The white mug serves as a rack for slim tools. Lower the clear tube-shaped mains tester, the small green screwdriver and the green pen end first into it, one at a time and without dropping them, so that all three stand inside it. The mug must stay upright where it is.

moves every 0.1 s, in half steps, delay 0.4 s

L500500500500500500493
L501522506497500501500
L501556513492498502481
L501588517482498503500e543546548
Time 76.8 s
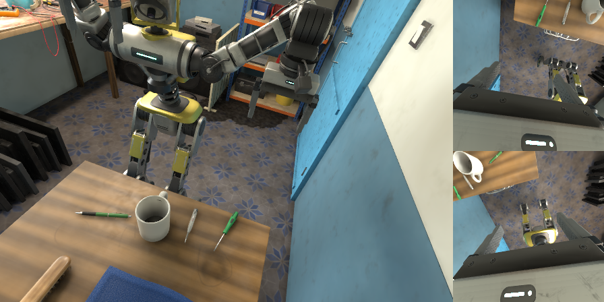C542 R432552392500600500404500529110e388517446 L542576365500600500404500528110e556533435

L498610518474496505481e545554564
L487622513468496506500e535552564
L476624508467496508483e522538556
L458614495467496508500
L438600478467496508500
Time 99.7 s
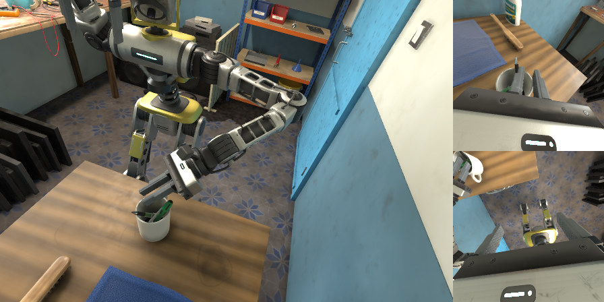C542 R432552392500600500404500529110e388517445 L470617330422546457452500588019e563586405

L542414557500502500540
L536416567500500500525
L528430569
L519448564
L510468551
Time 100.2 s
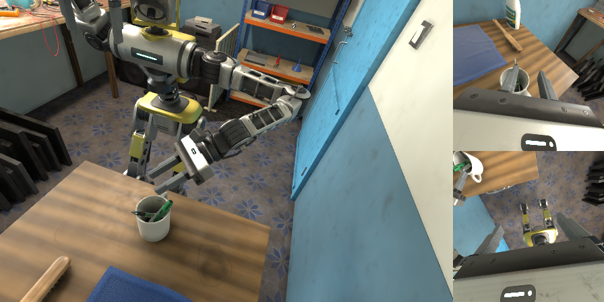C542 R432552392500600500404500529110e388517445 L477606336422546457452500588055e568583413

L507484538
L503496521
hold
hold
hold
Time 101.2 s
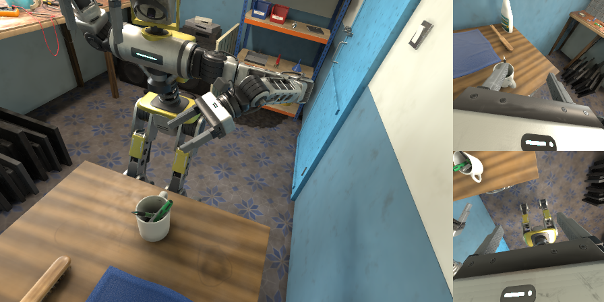C542 R432552392500600500404500529110e388517445 L484589355422546457452500588080e575582430

hold
hold
hold
hold
hold
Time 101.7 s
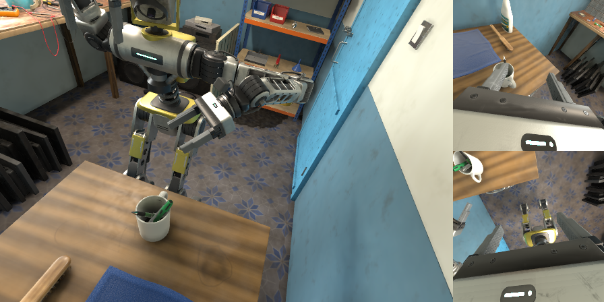C542 R432552392500600500404500529110e388517445 L484589355422546457452500588080e575582430

done
